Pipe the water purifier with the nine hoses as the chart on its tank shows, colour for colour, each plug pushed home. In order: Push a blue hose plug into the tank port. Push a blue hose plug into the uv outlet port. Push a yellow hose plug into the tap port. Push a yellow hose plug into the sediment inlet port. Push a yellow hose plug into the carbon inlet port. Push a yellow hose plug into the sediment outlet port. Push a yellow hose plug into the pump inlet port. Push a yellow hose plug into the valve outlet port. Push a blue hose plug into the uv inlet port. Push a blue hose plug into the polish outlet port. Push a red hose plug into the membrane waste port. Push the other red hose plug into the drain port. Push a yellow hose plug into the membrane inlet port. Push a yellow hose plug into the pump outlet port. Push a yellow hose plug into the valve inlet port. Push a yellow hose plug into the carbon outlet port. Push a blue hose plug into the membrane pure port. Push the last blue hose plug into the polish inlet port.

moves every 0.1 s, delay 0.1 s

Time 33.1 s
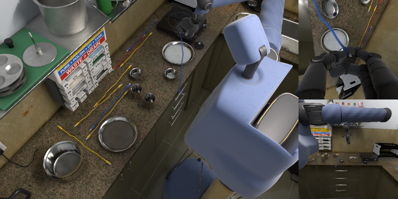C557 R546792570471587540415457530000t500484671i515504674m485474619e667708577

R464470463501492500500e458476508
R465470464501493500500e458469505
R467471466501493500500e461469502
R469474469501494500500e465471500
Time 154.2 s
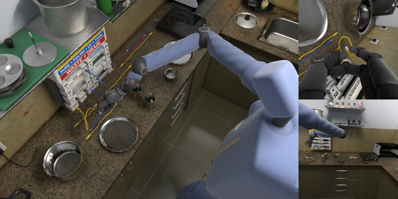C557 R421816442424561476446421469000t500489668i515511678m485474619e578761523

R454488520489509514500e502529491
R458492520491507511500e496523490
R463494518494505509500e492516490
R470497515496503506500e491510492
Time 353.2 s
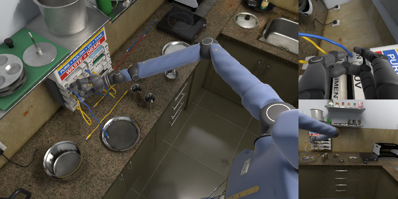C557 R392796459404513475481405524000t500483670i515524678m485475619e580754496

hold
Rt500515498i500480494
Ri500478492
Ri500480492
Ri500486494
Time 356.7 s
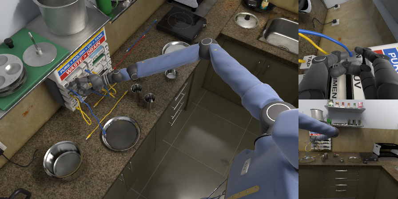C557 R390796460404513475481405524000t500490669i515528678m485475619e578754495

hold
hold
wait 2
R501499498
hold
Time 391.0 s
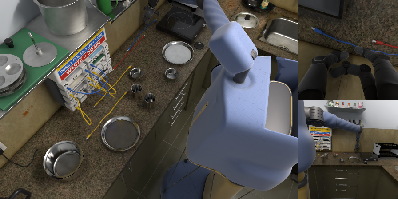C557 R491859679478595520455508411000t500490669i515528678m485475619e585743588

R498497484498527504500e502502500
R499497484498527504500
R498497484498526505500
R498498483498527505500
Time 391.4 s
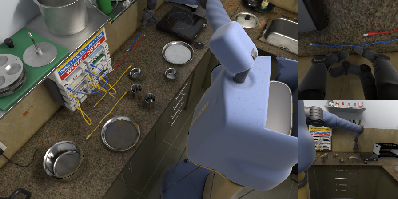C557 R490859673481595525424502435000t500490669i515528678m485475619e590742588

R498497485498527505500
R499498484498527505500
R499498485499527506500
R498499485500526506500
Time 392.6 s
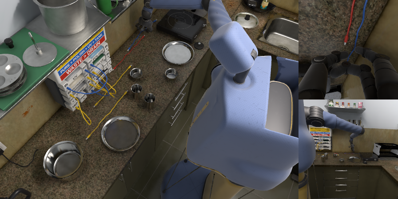C557 R487860656492592539414474543000t500490669i515528678m485475619e593747587

R500504486502525509500
R500505488502523508500
R499507489502519507500
R500508492501515506500
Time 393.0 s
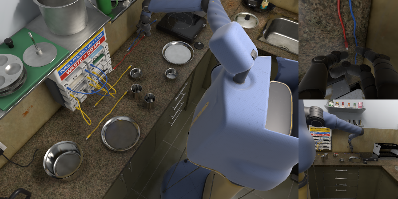C557 R487863651495590544437463568000t500490669i515528678m485475619e592750587

R500509494501512504500
R501508497501508503500
R501507498
R502503499500501501500
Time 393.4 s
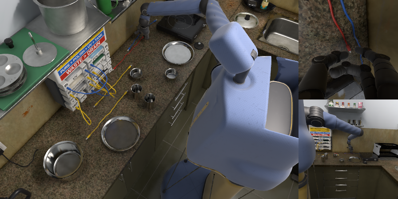C557 R487867649497589546451459577000t500490669i515528678m485475619e590752586

hold
hold
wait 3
R500498500
hold
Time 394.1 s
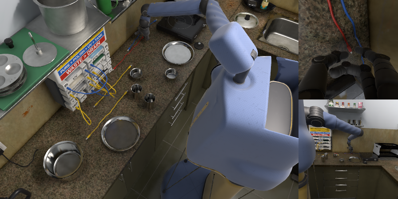C557 R487868649496589545451459577000t500490669i515528678m485475619e590753586

hold
hold
R501502501501500500500
R500507503
R500512504501500501500
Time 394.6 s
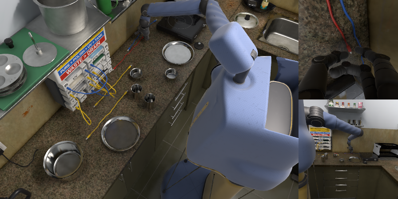C557 R487869650497589546451458577000t500490669i515528678m485475619e590753586

R500513504
R502510502
R501506500
hold
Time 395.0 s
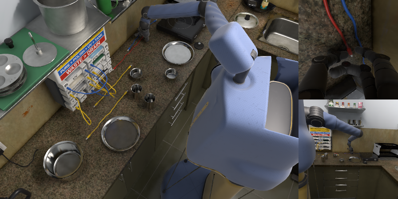C557 R487875652496589546451458576000t500490669i515528678m485475619e589756585

Rt500501498
Rt500501496
Rt500499497
Rt500499497
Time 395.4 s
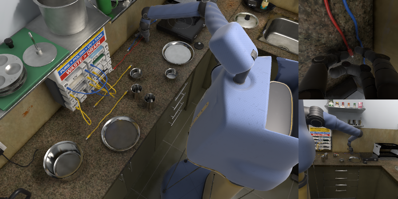C557 R487875652496589546451458576000t500492666i515528678m485475619e589756585

Rt500500496
Rt500501497
Rt500501502
Rt500499505
Rt500499506
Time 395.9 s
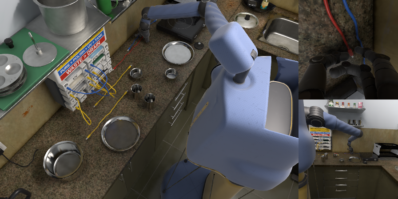C557 R487875652496588546451458576000t500492664i515528678m485475619e589756585

Rt500498504
Rt500499503i500489501
R501498499t500501500i500484498
Rt500502497i500483497
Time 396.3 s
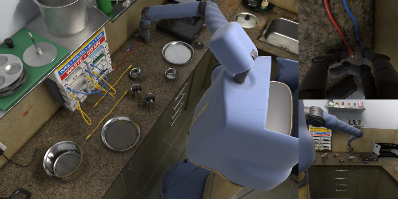C557 R487875652496588546451458576000t500491668i515523678m485475619e589756585

Rt500500497i500481495
Rt500501496i500481493
Rt500502496i500481493
Rt500505495i500483493
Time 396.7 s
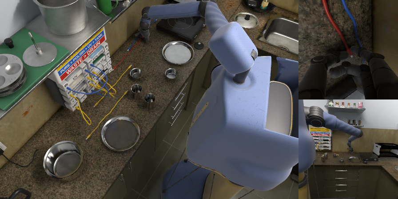C557 R487875653495588547452457576000t500489667i515514677m485475619e589755585

Rt500509493
Rt500513493
Rt500516492
Rt500519491
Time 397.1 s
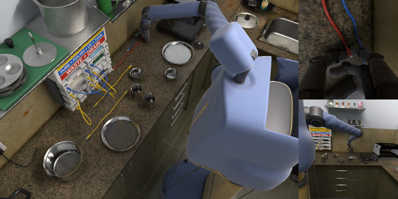C557 R487875653495588547452457576000t500490665i515514677m485475619e589755586

Rt500520491
Rt500520490
hold
hold
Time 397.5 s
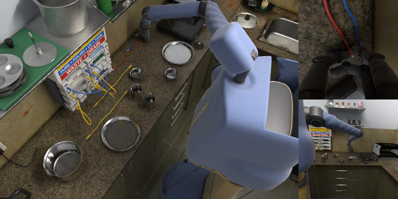C557 R487875652495588547451457576000t500495667i515518678m485475619e589755585

Rt500494501i500504499
Rt500489503i500512499
Rt500487502i500510497
Rt500492501i500513499
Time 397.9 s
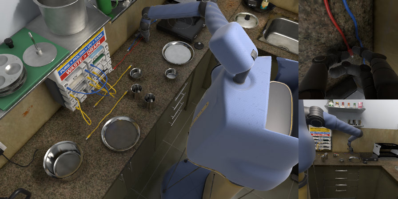C557 R487875653496588547451457576000t500490668i515525677m485475619e589756585

Rt500497498i500504501
Rt500503496i500500502
Rt500509494i500497501
Rt500513494i500497501
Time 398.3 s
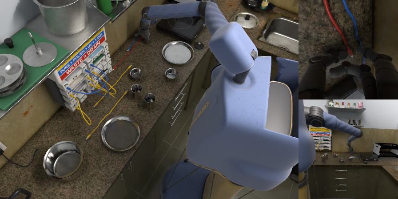C557 R487875652496589546451458576000t500489664i515531678m485475619e589756585

Rt500506501
Rt500498505i500499500
Rt500492508
Rt500487509
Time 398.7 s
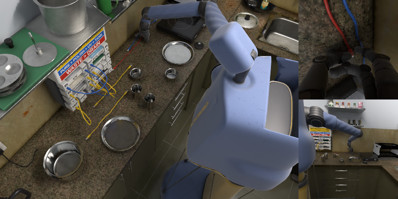C557 R487875652496588547451457576000t500497663i515529678m485475619e589755586

Rt500484509
R500501499t500484507
R501497498t500497501
R501493496t500502496e498496501
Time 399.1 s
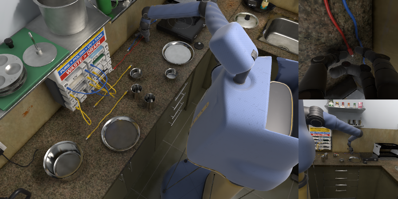C557 R487874653496588546451457576000t500487669i515528678m485475619e589755586

R501487495t500505495
R499483495t500507495
R499484496t500503501
R499487498t500500503
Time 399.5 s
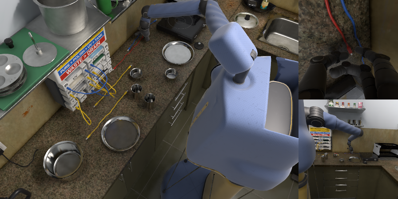C557 R487870651496588547451457576000t500492664i515528678m485475619e590752586

R499491499t500498504
R500494499t500498503
R500496498
hold
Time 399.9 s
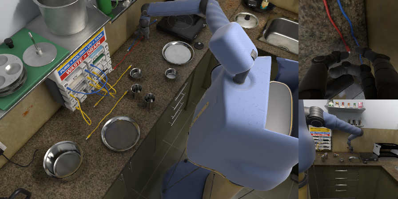C557 R486867651496588546451458576000t500490669i515528678m485475619e590752586

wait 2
R501499498
R501501497
R502502496500499501500
R502501496
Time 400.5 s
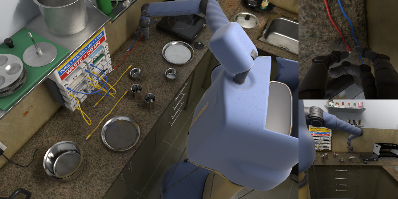C557 R486868650496588546451457576000t500490670i515528678m485475619e591752586

hold
hold
hold
R501502501
R501507503
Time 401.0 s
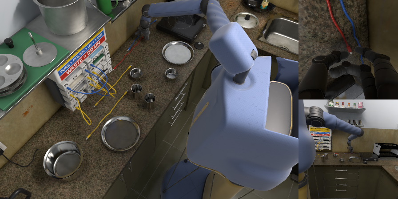C557 R486869650495588546451457576000t500490670i515528678m485475619e591752586

R502511503
R502512503
R502510502
R501506500
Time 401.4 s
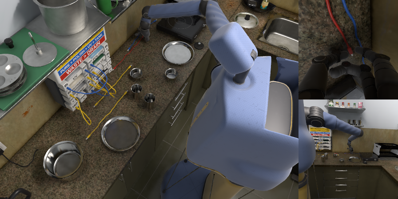C557 R487874652495589546451457576000t500490670i515528678m485475619e590754586

hold
Rt500501496
Rt500498497
R501500499t500496498
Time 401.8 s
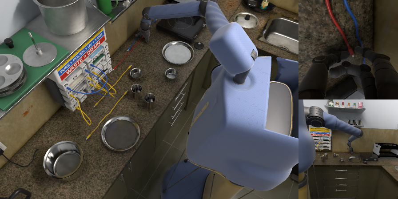C557 R487875652495588546451457576000t500492666i515528678m485475619e590755586

Rt500496497
Rt500498497
R501498498t500501498
Rt500504500
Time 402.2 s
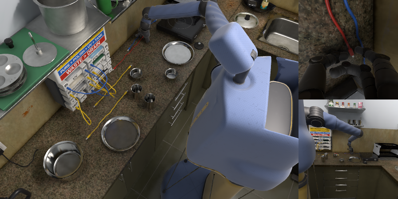C557 R487875652495589546451457576000t500490662i515528678m485475619e590755586

Rt500505502
Rt500501505
Rt500498505
Rt500496505i500489500
